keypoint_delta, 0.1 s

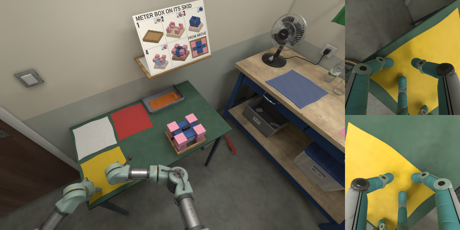R -297 965 289, -17 94 30, 46 34 -82, 39, tips 0 -28 147, 24 14 146, -24 14 146. L -449 967 201, -16 94 30, -47 -34 82, 39, tips 0 28 146, 24 -14 146, -24 -14 146. Base. Camera 993, 0 81 59, 100 0 0

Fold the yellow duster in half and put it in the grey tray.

R500503500498498504503501497t500500500i500500500m499500500 L500501500498499504502502496t500500500i500500500m500500500 B500500500
